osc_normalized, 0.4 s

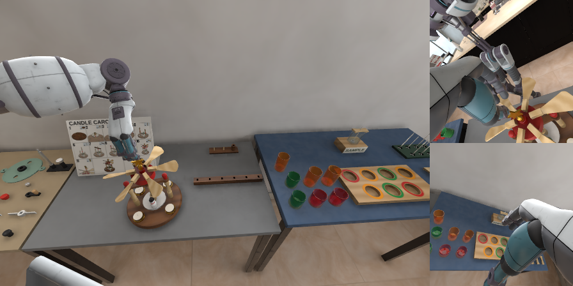R 560 -409 1332, 0 0 -100, 100 0 0, 119, tips 21 -14 152, 30 130 154, 6 130 155. L 423 425 1129, -1 -11 -99, 82 57 -7, 13, tips 21 -41 153, 34 -75 154, 9 -75 154. Base. Head 18 42. Camera 106 26 1556, 71 23 -67, 31 -95 0

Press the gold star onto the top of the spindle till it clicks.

[0.000, 0.000, 0.000, 0.000, 0.000, 0.000, -1.00, 0.000, 0.000, 0.000, 0.000, 0.000, 0.000, 0.000, 0.000, 0.000, -0.360, -0.340, 0.180, 0.000, 0.000, 0.000, 0.33, -0.001, 0.070, 0.001, 0.000, -0.070, 0.000, 0.000, -0.062, 0.000, 0.000, 0.000, 0.000, 0.000, 0.000]
